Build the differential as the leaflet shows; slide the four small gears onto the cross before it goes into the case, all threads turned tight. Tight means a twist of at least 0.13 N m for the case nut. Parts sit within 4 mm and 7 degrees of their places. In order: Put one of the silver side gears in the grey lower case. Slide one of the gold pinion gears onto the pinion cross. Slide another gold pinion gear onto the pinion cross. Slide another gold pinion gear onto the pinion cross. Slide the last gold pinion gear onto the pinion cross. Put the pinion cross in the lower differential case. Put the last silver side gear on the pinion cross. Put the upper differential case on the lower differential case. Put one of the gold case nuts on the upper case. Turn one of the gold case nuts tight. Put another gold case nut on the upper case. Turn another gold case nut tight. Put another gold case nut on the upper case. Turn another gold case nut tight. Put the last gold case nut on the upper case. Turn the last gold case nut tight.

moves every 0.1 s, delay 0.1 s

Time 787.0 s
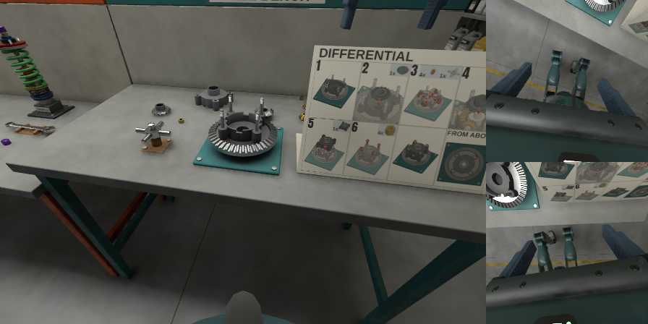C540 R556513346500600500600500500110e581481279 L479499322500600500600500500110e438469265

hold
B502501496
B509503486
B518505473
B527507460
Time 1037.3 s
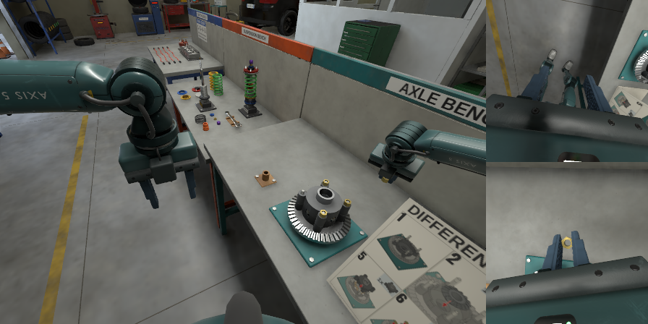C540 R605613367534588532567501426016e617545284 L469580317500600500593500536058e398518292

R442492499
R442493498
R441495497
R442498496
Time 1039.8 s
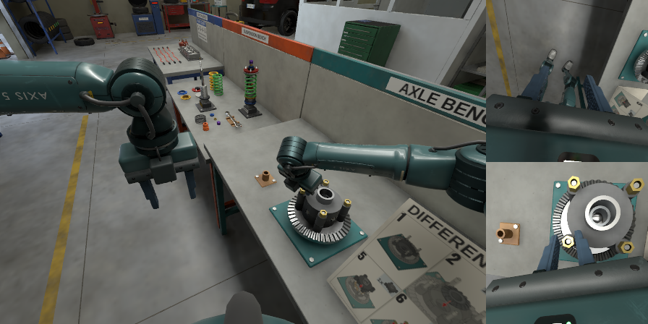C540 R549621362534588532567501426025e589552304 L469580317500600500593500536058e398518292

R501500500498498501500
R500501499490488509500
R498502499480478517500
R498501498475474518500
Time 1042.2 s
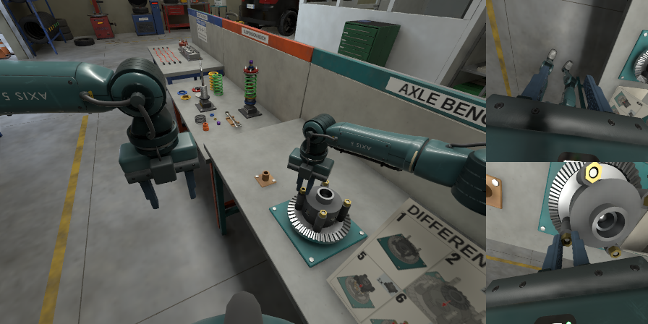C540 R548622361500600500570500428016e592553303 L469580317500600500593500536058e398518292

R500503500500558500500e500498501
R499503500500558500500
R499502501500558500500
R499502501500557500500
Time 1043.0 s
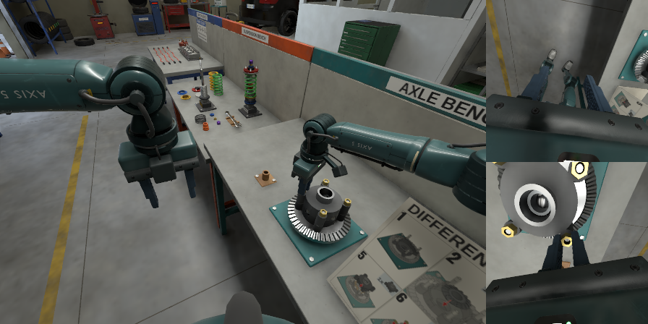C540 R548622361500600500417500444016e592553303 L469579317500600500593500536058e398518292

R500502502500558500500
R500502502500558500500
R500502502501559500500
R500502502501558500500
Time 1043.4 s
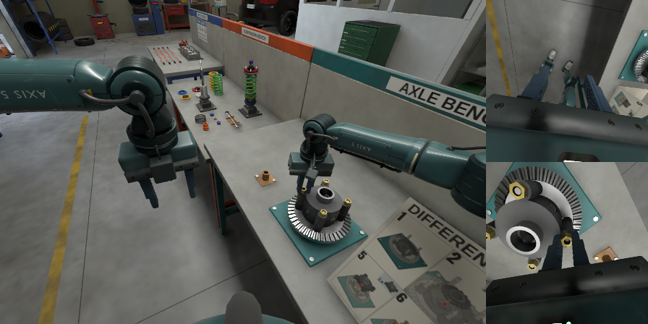C540 R548622361500600500404500528016e592555302 L469579317500600500593500536058e398518292

R500502502500557500500
R500502502500558500500
R501502502501559500500
R501502502501558500500
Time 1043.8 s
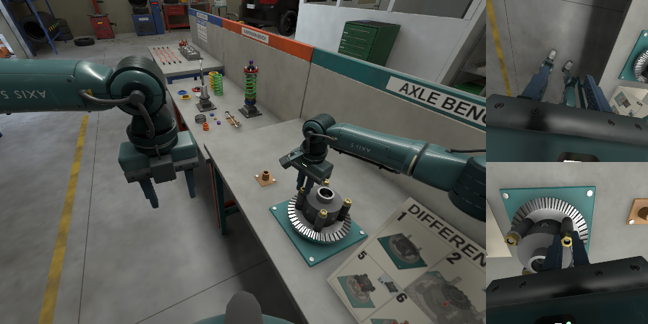C540 R548622361500600500459500591016e592556302 L469579317500600500593500536058e398518292

R501502502500558500500
R501502502500554500500
R501502501501534500500
R501502501500512500500
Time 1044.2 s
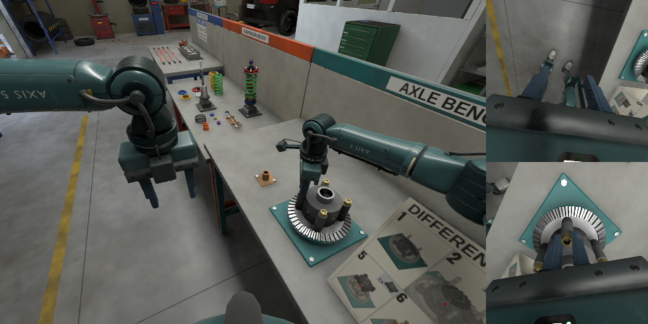C540 R548622361500600500529500596016e592557302 L469579317500600500593500536058e398518292

hold
hold
R501502501500500500510
R501502501500500500508
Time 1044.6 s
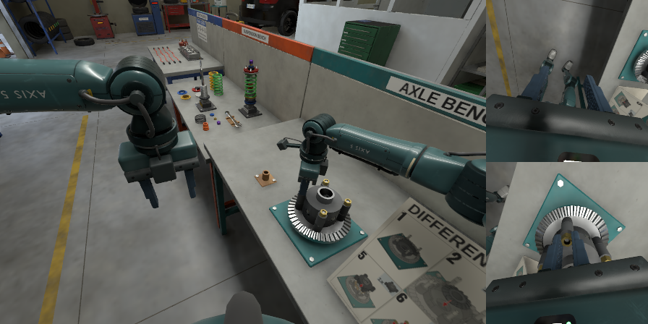C540 R548622361500600500531500595021e592557302 L469579317500600500593500536058e398518292

hold
hold
R499500500501496500500
R500499500501476500500
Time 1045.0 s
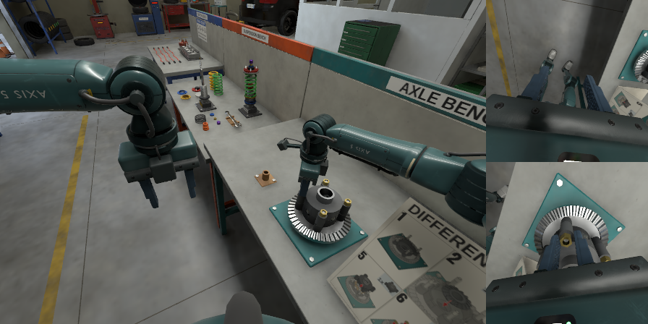C540 R548622361500600500528500596024e592557301 L469579317500600500593500536058e398518292

R501498500500455500500
R500498500500446500500
R500500500500444499500
R500500500500443499500
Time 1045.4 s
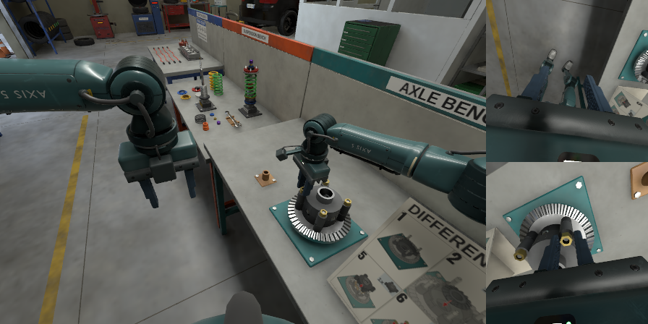C540 R548622361500600500454500589024e592556302 L469579317500600500593500536058e398518292

R500500500500443500500
R500500500500442500500
R500500500500443500500
R500500500500444500500
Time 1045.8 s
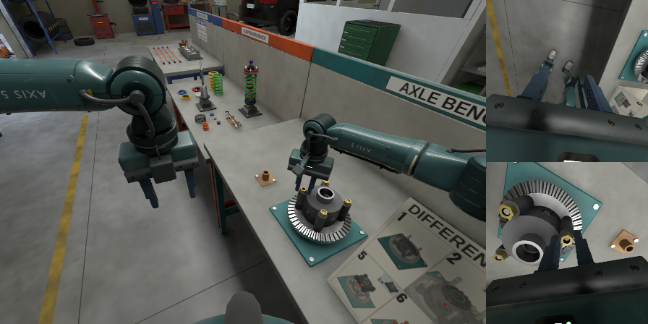C540 R548622361500600500402500522024e592555302 L469579317500600500593500536058e398518292

R500500500500443500500
R500500500500443500500
R500500500500443500500
R500500500500443500500
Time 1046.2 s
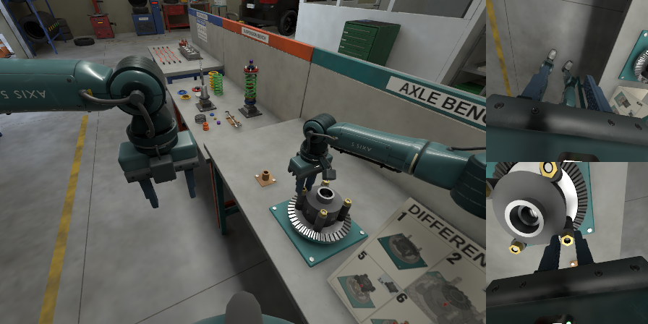C540 R548622361500600500421500439024e592554302 L469579317500600500593500536058e398518292

R500500500500443500500
R500500500500443500500
R500500500500442500500
R500500500500444500500
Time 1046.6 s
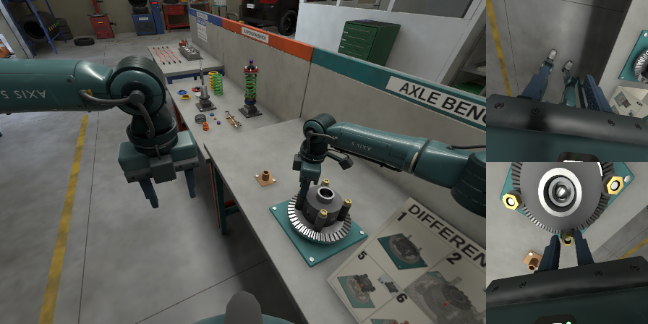C540 R548622361500600500496500400024e592554302 L469579317500600500593500536058e398518292

R500500500500443500500
R500500500500442500500
R500500500500443500500e500493501
R500500500500443500500
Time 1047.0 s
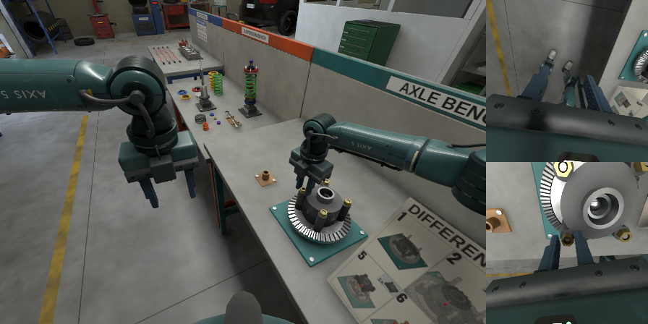C540 R548622361500600500573500432024e592552303 L469579317500600500593500536058e398518292

R500499500500443500500
R500500500500443500500
R500500500500447500476
R500500500500468500500
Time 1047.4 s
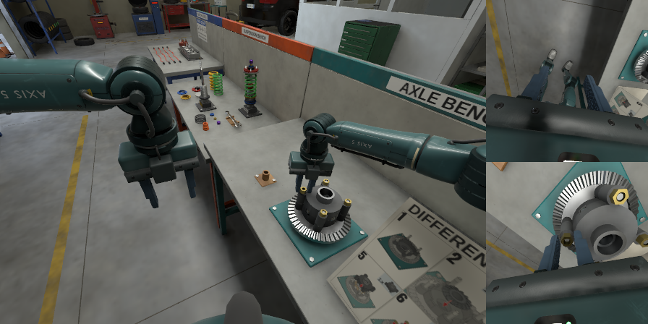C540 R548622361500600500599500510024e592551303 L469579317500600500593500536058e398518292

R500500500500488500500
hold
R501500500500504499500
R501500500500525500500
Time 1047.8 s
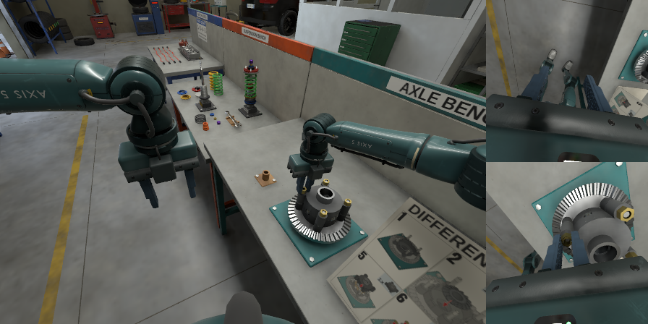C540 R548622361500600500598500519016e592551303 L469579317500600500593500536058e398518292

R500500500500546500500
R500500500500555500500
R500500500500556500500
R500500500500557500500
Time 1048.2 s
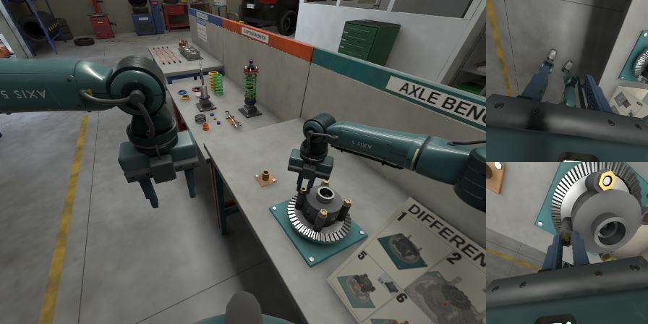C540 R548622361500600500583500445016e592552303 L469579317500600500593500536058e398518292

R500500500500558500500
R499500500500556500500
R499500500500556500500
R499500501500557500500
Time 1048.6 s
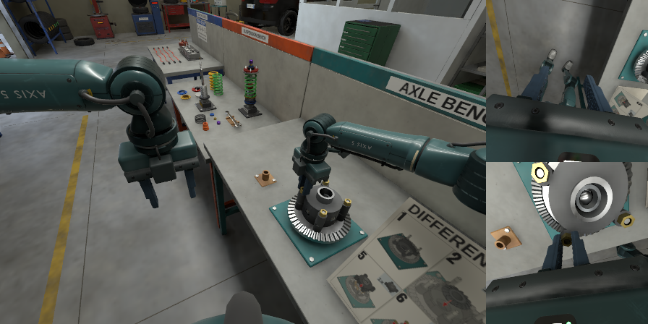C540 R548622361500600500522500402016e592553302 L469579317500600500593500536058e398518292

R499500501500557500500
R499500501500558500500
R499500501501557500500
R499500502501557500500
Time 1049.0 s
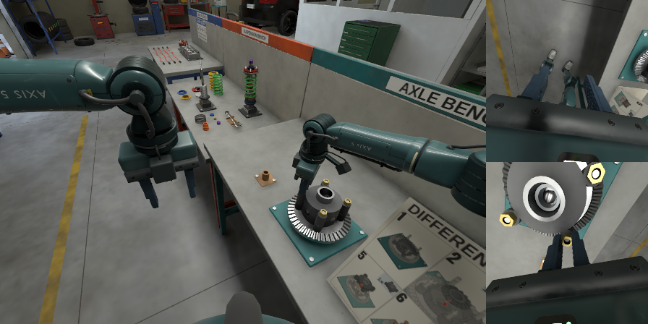C540 R548622361500600500431500428016e592554302 L469579317500600500593500536058e398518292

R499500502500557500500
R499500502501557500500
R500500502501557500500
R500500502501557500500
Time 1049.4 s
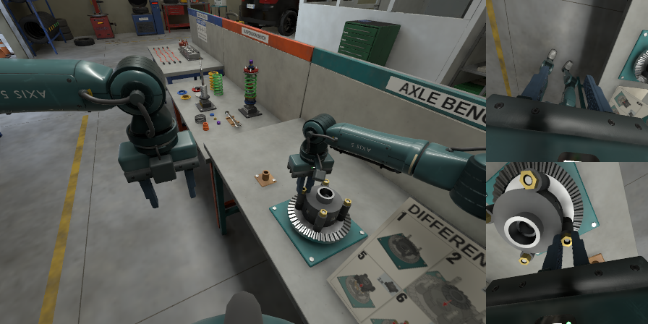C540 R548622361500600499400500507016e592555302 L469579317500600500593500536058e398518292

R500500502501557500500e500499500
R500500502501557500500
R501500502501557500500
R501500502501556500500
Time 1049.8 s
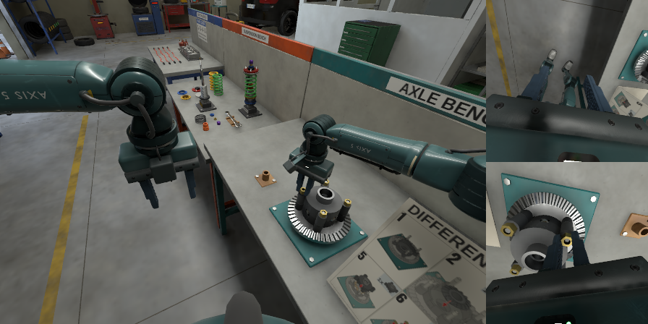C540 R548622361500600500441500581016e592556302 L469579317500600500593500536058e398518292

R501500502500557500500
R501500502500558500500
R501500502501553499500
R501500501500533500500
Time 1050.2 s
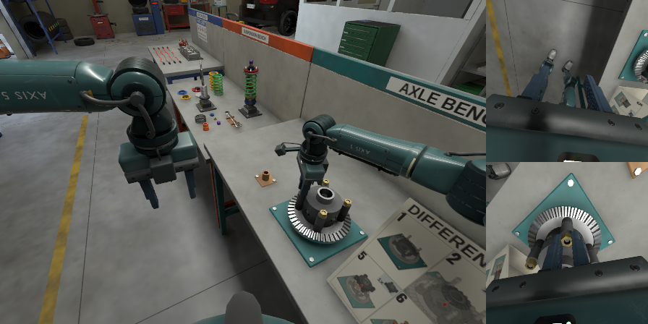C540 R548622361500600500521500598016e592558302 L469579317500600500593500536058e398518292

R501500501500512500500
hold
hold
R501500501500499500510
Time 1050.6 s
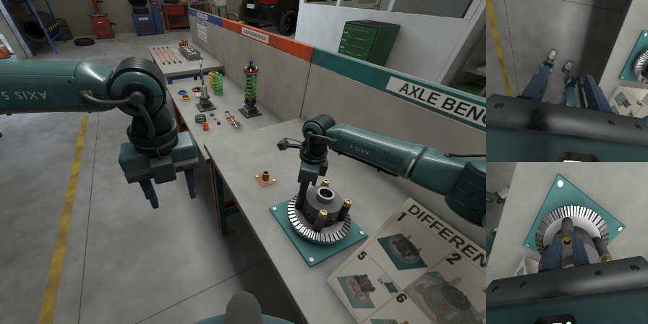C540 R548622361500600500532500595016e592558301 L469579317500600500593500536058e398518292

R501500501500499500508
hold
hold
R500500500501496499500
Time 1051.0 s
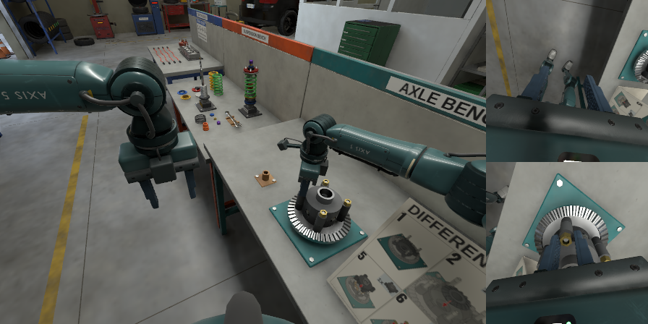C540 R548622361500600500531500595024e592558301 L469579317500600500593500536058e398518292

R500500500501476499500
R500500500500454500500
R500500500499445500500
R500500500500443500500
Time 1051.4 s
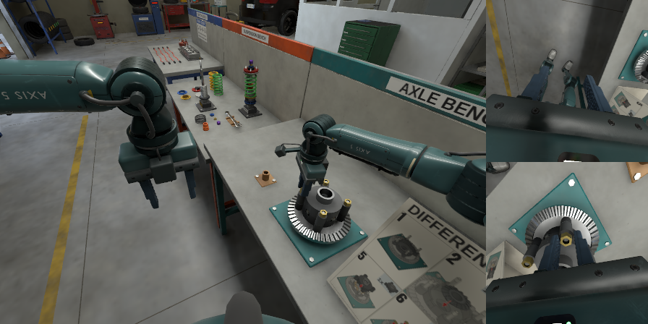C540 R548622361500600500474500597024e592557302 L469579317500600500593500536058e398518292

R500500499500443500500
R500500499500443500500
R500500500500444500500
R500500501500443500500
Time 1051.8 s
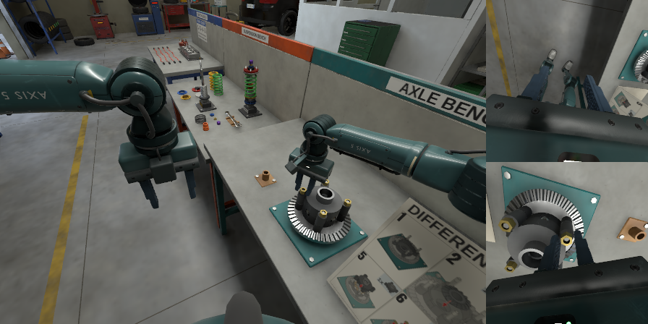C540 R548622361500600500409500542024e592556302 L469579317500600500593500536058e398518292

R500500500500443500500
R500500500500443500500
R500500500500443500500
R500500500500443500500
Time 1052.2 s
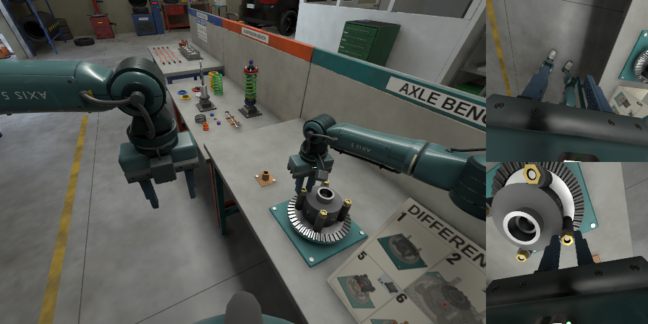C540 R548622361500600500409500458024e592555302 L469579317500600500593500536058e398518292

R500500500500442500500
R500500500500443500500
R500500500500443500500
R500500500500443500500
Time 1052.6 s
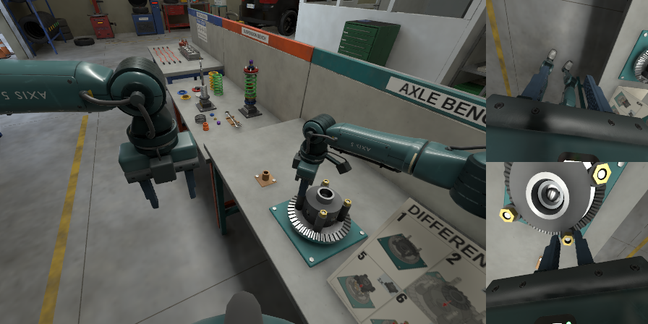C540 R548622361500600500474500403024e592554302 L469579317500600500593500536058e398518292

R500500500500443500500
R500500500500443500500
R500500500500444500500
R500500500500443500500
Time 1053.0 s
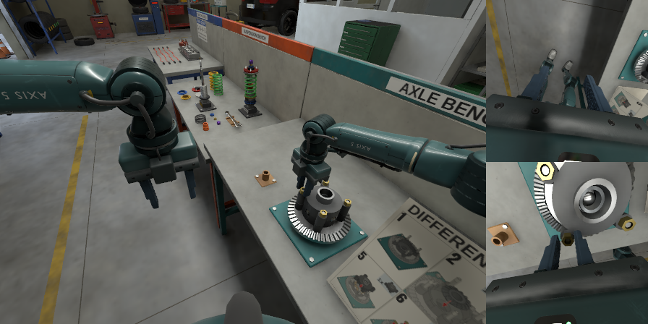C540 R548622361500600500548500412024e592554302 L469579317500600500593500536058e398518292

R500500500500442500500
R500500500500442500500
R500500500500444500500e500495501
R500500500500447500476
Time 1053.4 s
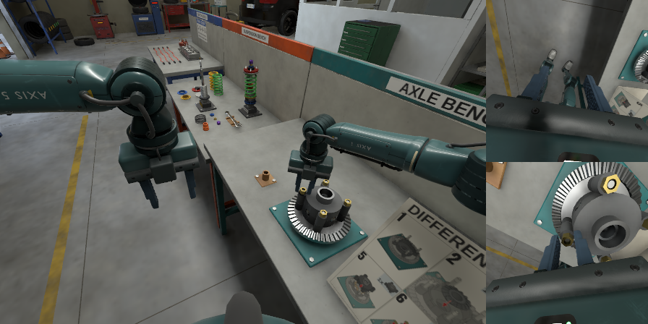C540 R548622361500600500598500481024e592553302 L469579317500600500593500536058e398518292

R500500500500468500500
R500500500500489500500
hold
R501500500500504500500
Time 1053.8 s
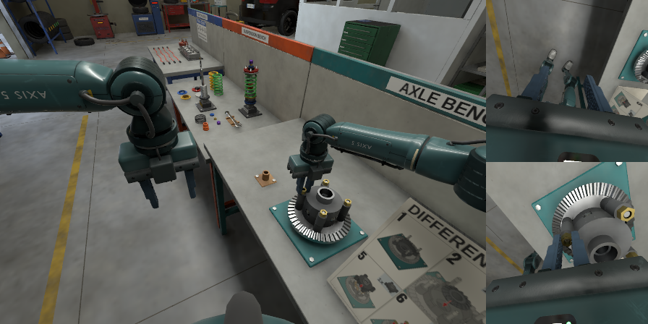C540 R548622361500600500598500520016e592552303 L469579317500600500593500536058e398518292

R501500500500524500500
R500500500500546500500
R500500500500555500500
R500500500500557500500
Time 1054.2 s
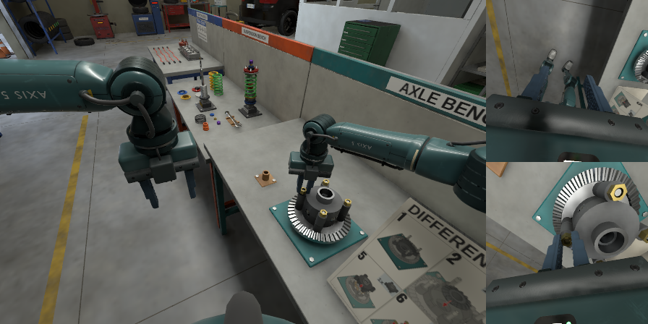C540 R548622361500600500593500464016e592552303 L469579317500600500593500536058e398518292

R500500500500557500500
R500500500500557500500
R499500500500558500500
R499500500500557500500
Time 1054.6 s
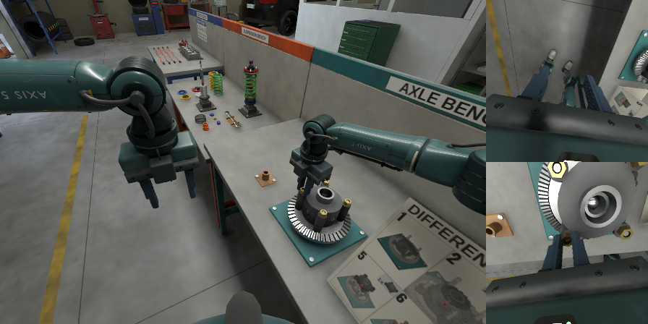C540 R548622361500600500532500405016e592553302 L469579317500600500593500536058e398518292

R499500501500557500500
R499500501500557500500
R499500501500557500500
R499500501500557500500
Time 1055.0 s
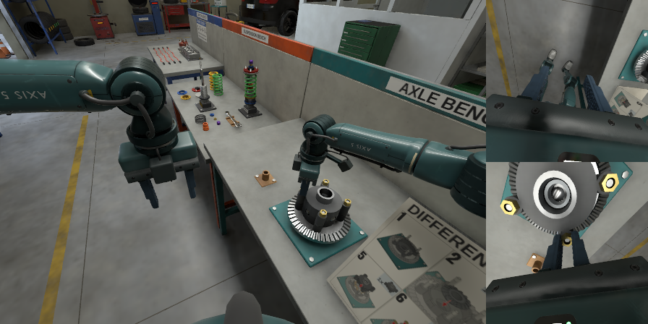C540 R548622361500600499448500414016e592554302 L469579317500600500593500536058e398518292

R499500502501558500500
R499500502501557500500e500499500
R499500502501557500500
R500500502501557500500
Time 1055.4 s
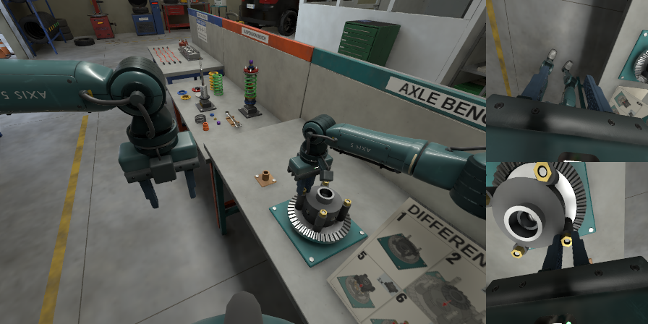C540 R548623361500600499401500485016e592555302 L469579317500600500593500536058e398518292

R500500502501557500500
R500500502501557500500
R500500502501558500500
R501500502501556500500
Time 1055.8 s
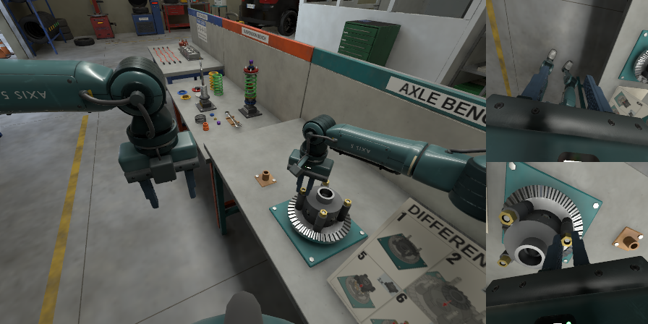C540 R548623361500600500425500566016e592556302 L469579317500600500593500536058e398518292

R501500502501557500500
R501500502500557500500
R501500502500558500500
R501500502501554499500
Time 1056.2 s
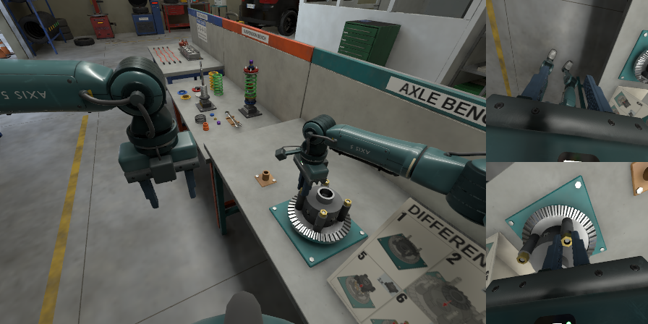C540 R548623361500600500502500600016e592558301 L469579317500600500593500536058e398518292

R501500501500534499500
R501500501500512500500
hold
hold
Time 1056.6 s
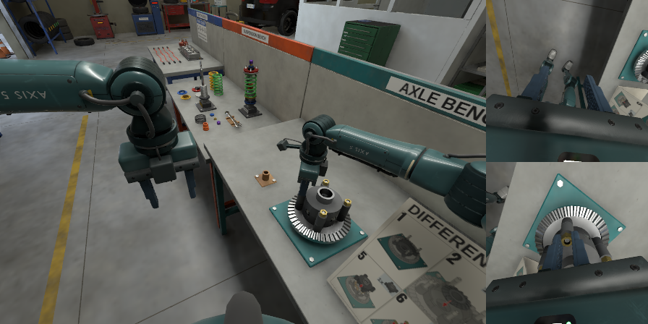C540 R548623361500600500532500595016e592558301 L469579317500600500593500536058e398518292

R501500501500499500510
R501500501500499500508
hold
hold
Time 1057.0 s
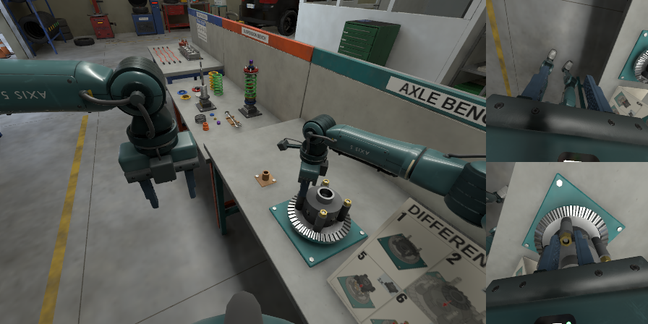C540 R548623361500600500531500595024e592558301 L469579317500600500593500536058e398518292

R500500500500487500500
R500500500500464500500
R500500500500449500500
R500500500501444500500
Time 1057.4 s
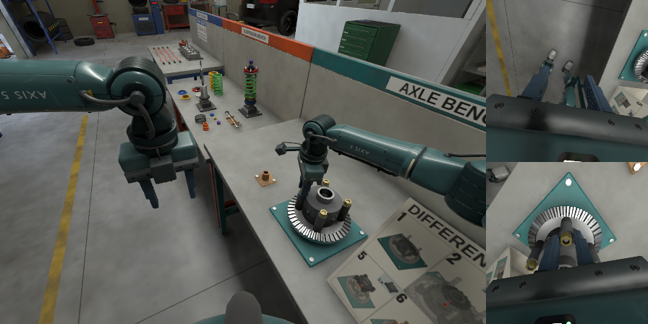C540 R548623361500600500485500599024e592557301 L469579317500600500593500536058e398518292

R500500500501443500500e501493502
R500500500500443499500
R500500500500443499500
R500500500500443500500
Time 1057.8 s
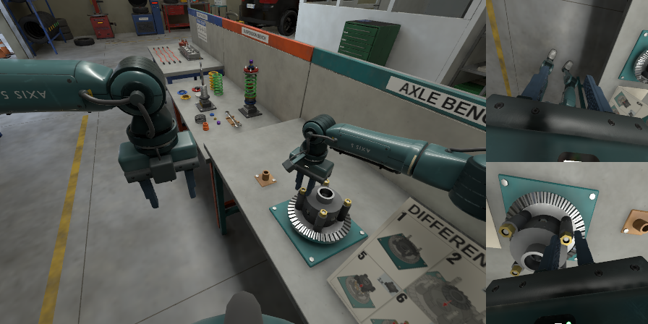C540 R548622361500600500414500552024e592555302 L469579317500600500593500536058e398518292

R500500500500443500500
R500500500500443500500
R500500500500443500500
R500500500500443500500
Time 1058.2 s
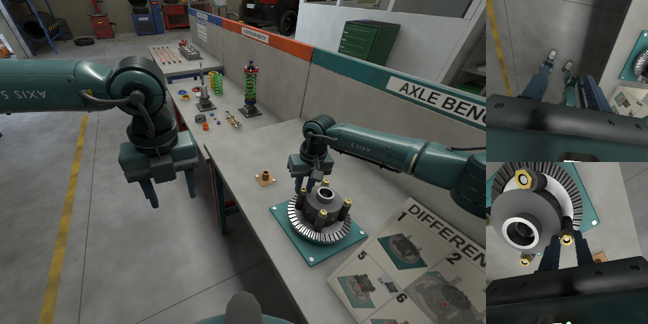C540 R548623361500600500405500467024e592554302 L469579317500600500593500536058e398518292

R500500500500444500500
R500500500500442499500
R500500500500443499500
R500500500500443500500
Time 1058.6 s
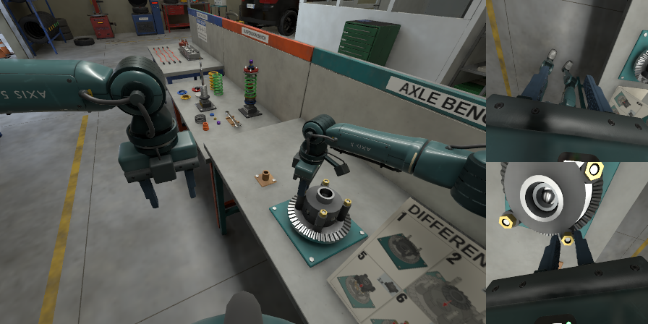C540 R548623361500600500463500407024e592554302 L469579317500600500593500536058e398518292

R500500500500443500500
R500500500500443500500
R500500500499443500500
R501500500500443500500
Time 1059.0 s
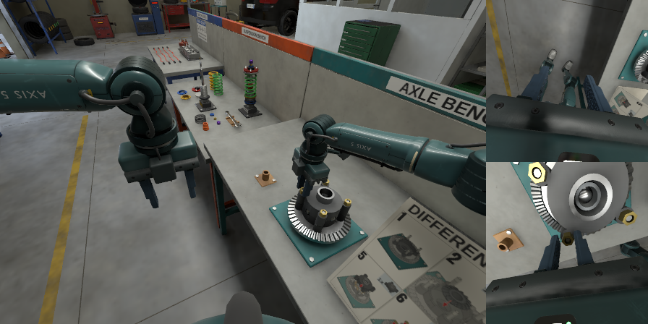C540 R548622361500600500548500412024e592553302 L469579317500600500593500536058e398518292

R500500500500442500500
R500500500500443499500
R500500500500444499500
R500500500500443500500
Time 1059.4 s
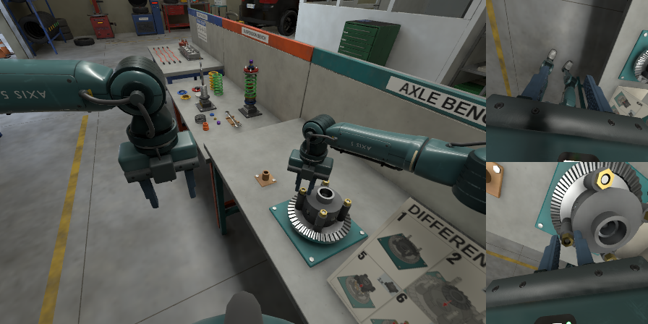C540 R548623361500600500598500481024e592552303 L469579317500600500593500536058e398518292

R500500500500456500476
R500500500500479500500
hold
hold
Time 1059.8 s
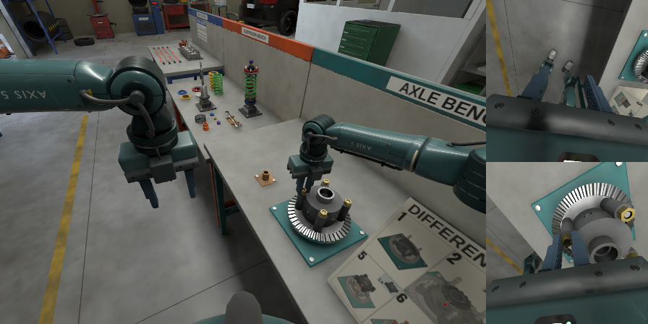C540 R548623361500600500598500521016e592552303 L469579317500600500593500536058e398518292

R501500500500513500500
R501500500500536500500
R500500500500552500500
R500500500500557500500e499498501
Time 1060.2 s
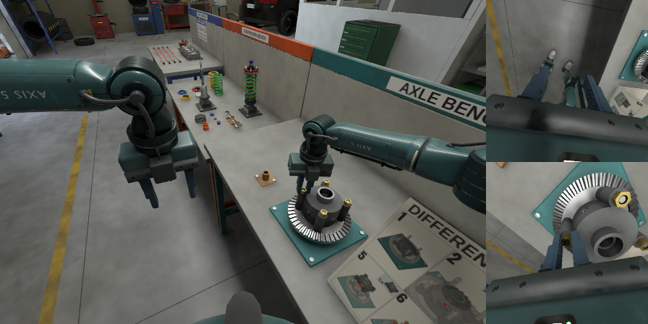C540 R548623361500600500597500474016e592553302 L469579317500600500593500536058e398518292

R500500500500557500500
R500500500500558501500
R499500500500556501500
R499500500500557500500
